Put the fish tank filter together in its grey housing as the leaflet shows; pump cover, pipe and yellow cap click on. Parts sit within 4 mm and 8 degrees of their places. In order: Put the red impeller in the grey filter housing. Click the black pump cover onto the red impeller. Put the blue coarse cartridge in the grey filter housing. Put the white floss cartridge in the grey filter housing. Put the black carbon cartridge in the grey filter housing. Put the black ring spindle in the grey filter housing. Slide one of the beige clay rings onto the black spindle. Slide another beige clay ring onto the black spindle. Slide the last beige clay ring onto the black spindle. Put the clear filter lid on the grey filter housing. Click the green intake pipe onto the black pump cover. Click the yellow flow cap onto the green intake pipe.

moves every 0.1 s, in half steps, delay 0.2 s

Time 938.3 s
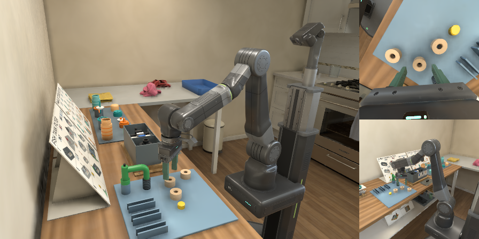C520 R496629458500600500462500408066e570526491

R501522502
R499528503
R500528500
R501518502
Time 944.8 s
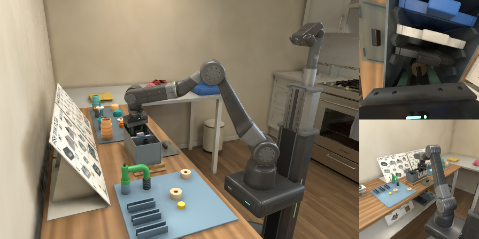C520 R451631535499600500425500434039e537540516

hold
hold
R502498499500500500510
R502498499500500500509
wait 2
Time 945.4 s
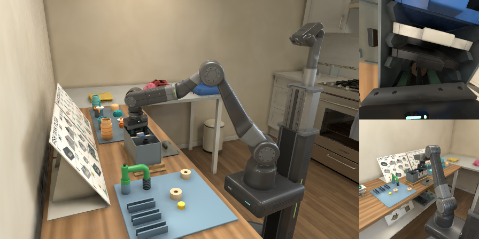C520 R451632535499600500425500434039e536541516

hold
hold
R503490501
R503474501
R505450497
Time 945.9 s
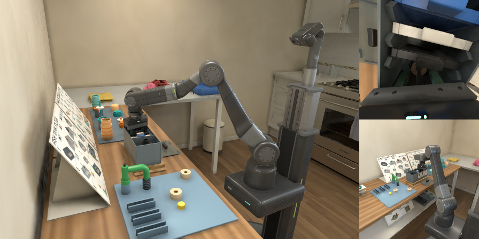C520 R451632535500600500425500434048e536541516

R507422496
R512406489
R521402481
R531406467
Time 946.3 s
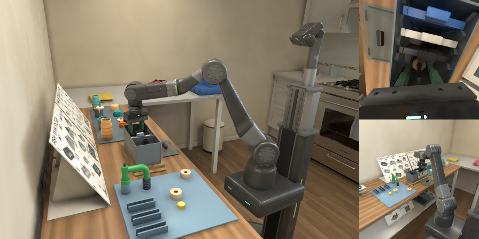C520 R452622535499600500425500434048e539538515

R544418454
R553438445501494502518
R559462441503482505500
R563484436504474507500
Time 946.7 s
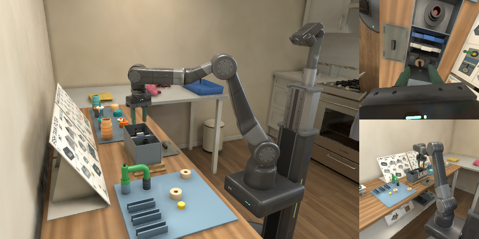C520 R456604530499600500425499434048e549532513

R567500431506472508500
R570512429506474508500
R572522428504476507500
R570528429503480505500
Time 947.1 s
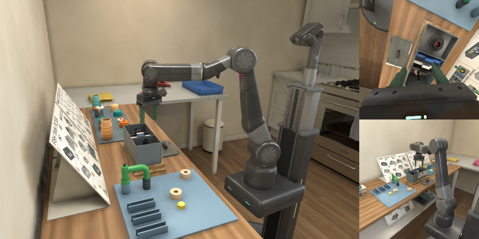C520 R469598516495600503435499424066e566525508

R567530428502482506500
R566532429502480506500
R567534431503478505500
R565538432504474507500
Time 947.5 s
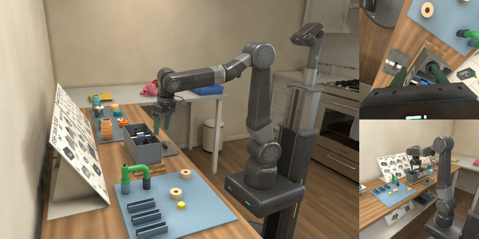C520 R486604498488599505451498413066e582521507

R561538437506472508500
R558542439504476507500
R556552440
R550556449
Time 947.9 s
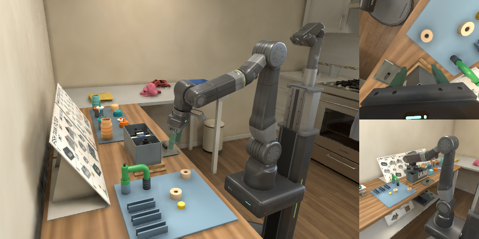C520 R500612484481598506468500405066e592519507

R536556464
R522546478
R508530490
R503514498
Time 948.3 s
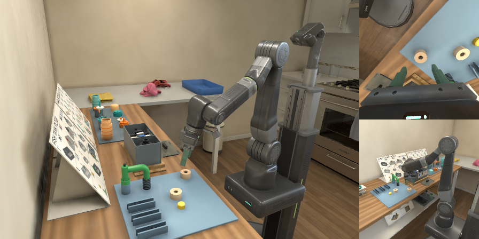C520 R511624473480598506473500404066e592519505

hold
R501500502
hold
hold
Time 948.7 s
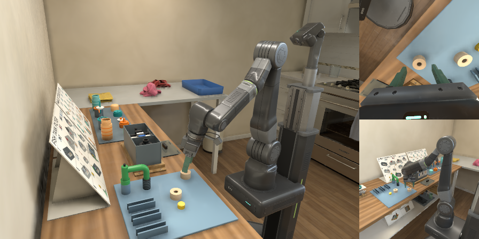C520 R512628471480598506473500404066e591520504

hold
hold
hold
R498500501
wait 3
R498512501498498501500
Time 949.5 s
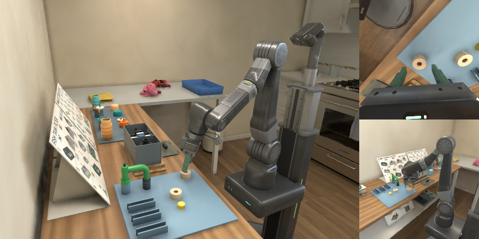C520 R512629472480598506473500404066e591520504

R496524501
R497532502
R498534501
R498524501
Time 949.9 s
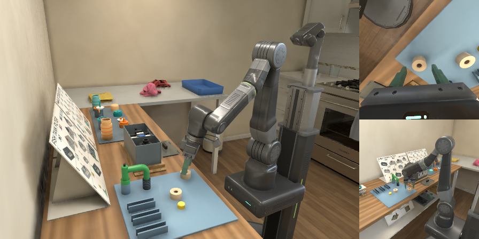C520 R511632472480598505474499403066e589520503

R498512501
R500504500
hold
hold
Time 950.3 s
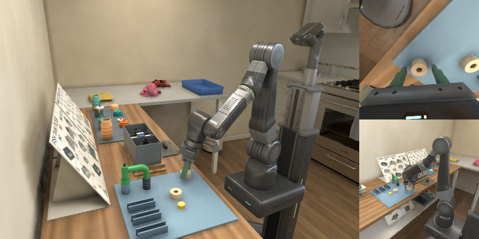C520 R510637472480598505474499403066e586521500

R501500502500500500460
R501500502500500500460
R500498500500500500460
R500498500
hold
R501500502500500500460
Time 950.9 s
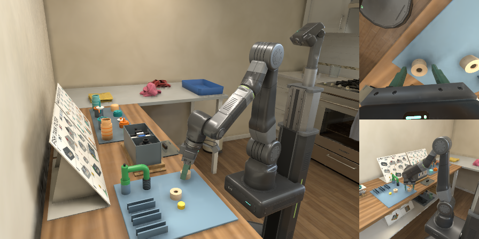C520 R510637472480598505474499403056e586521500

R501500502500500500490
R501500502500500500490
R500500500500500500490
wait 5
R501484502
R501466502
R496438505
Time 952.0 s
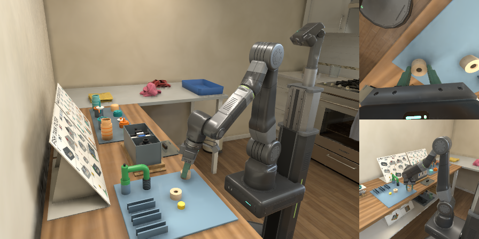C520 R510637472480598505474499403041e586521500

R491418511
R480410523
R468414536
R456426549502504499500
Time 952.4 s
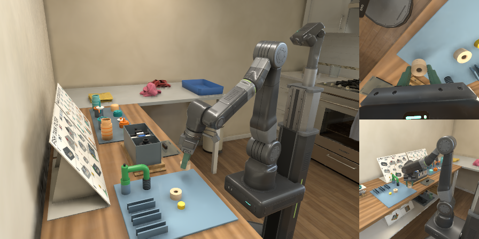C520 R509624473480598505474499403041e592519505

R447440557503510501500
R440456565501520502500
R436468570500528500500
R434478573500528500500
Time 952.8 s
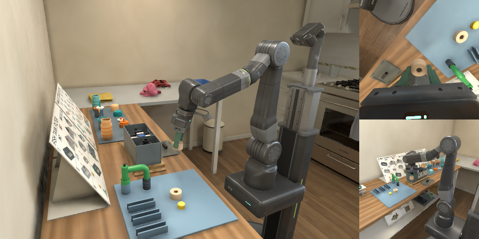C520 R500608483480598506471500404041e594519508

R432486575501526502500
R432492575501524502500
R430498576501522502500
R431502577501520502500
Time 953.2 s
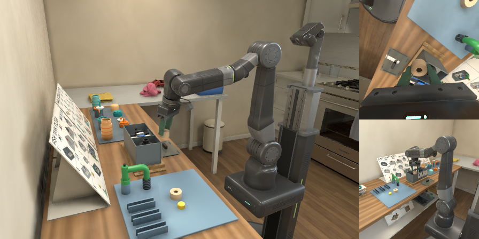C520 R486603499482598509452499412041e584520507

R433500576501520502500
R432500575501520502500
R432500575501520502500
R439502567500522500500
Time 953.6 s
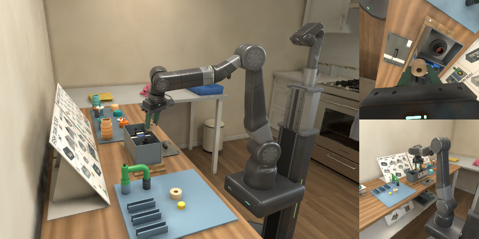C520 R472603513483598511440499420041e570524508

R448504559500524500500
R459510549
R468514538501504502500
R481512522
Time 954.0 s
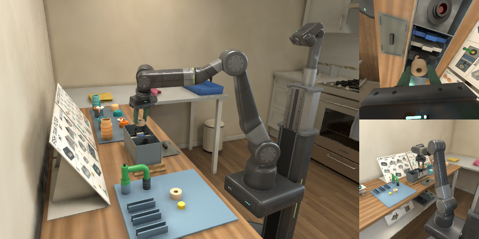C520 R456603530486598514426499433041e555529511

R494508509
hold
hold
hold
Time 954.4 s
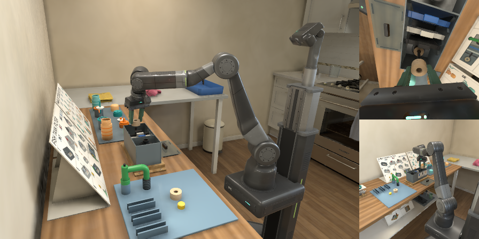C520 R451606536486598515425499434041e549532512

hold
hold
R505496497
hold
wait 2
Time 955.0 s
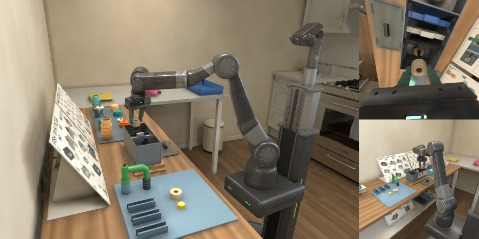C520 R451607536486598515425499434041e549532512

R502506499
R501516497
R502526499
R502534499
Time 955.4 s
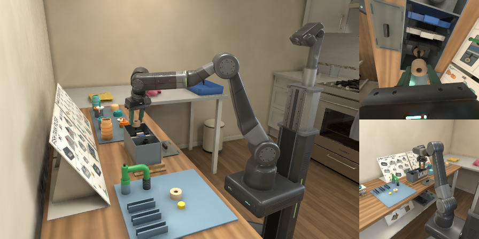C520 R451608536486598515425499434041e549532512

R504552499
R504566499
R502566499
R502554499
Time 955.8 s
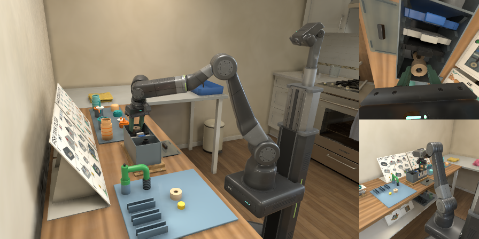C520 R451618535486598515425499434041e547533512

R504532499
R503514501
hold
hold
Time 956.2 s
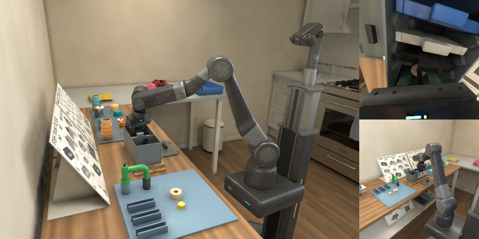C520 R451628535486598515425499434041e544535512

hold
R503498498500502500510
R503498498500502500507
hold
hold
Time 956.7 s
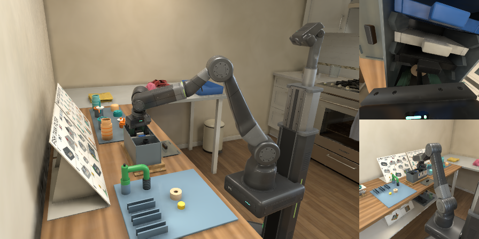C520 R451628535486598515424499435041e544536512

R503498501
hold
R503490501
R502474499
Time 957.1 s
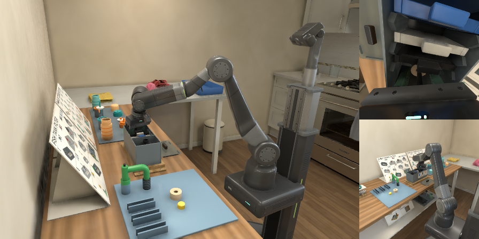C520 R451628535486598515424499435048e544536512

R506450494
R508426487
R517412474
R528414455
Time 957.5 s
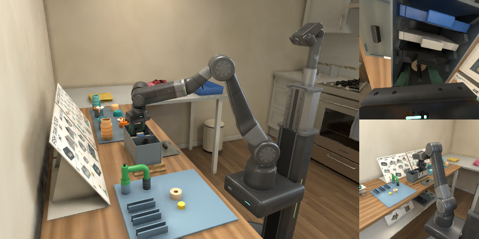C520 R451621535486598515424499435048e545534512

R537428437501498502518
R544446425501494502500
R546464418502488503500
R547476413503478505500
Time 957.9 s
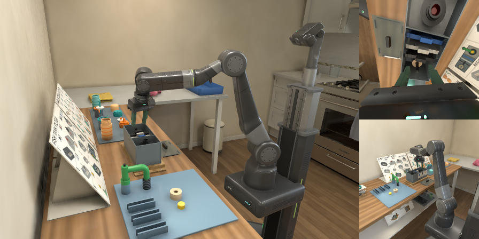C520 R457604524485598515425499434048e555529509

R548486410504474507500
R550494409504474507500
R550502409504476507500
R550508409503480505500
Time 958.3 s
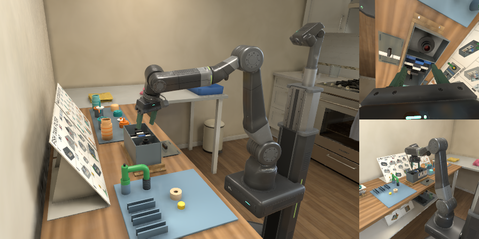C520 R466600507479597516435498424066e568524505

R550510409501482504500
R548512410501482504500
R549516412503480505500
R548520410503478505500
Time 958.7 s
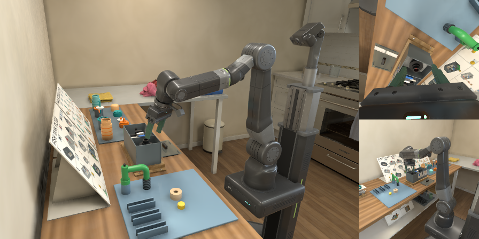C520 R478601484472595514450498414066e579522502

R549522412504476507500
R547524413503474508500
R546528414502476506500
R545534417502482503500
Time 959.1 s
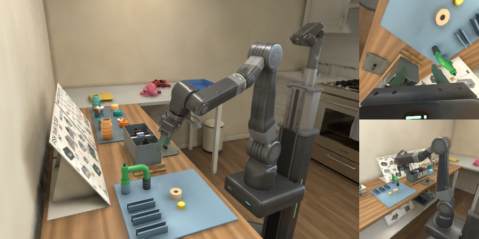C520 R489606465465593512465499406066e584521500

R543544421501488502500
R541556424
R534562439
R524564460
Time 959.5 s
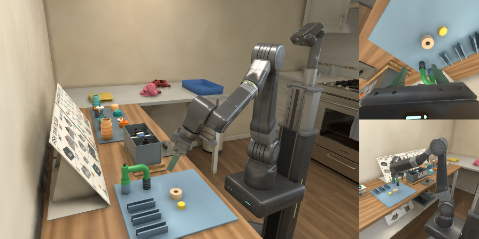C520 R498615446461592510477500403066e586522495

R513552479
R506532494498500501500
R503516501
R501504502
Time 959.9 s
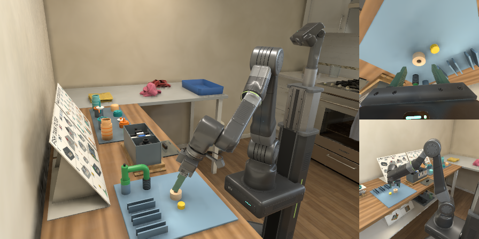C520 R503627438461592510477500403066e582524486

hold
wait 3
R499498503
R498500504
hold
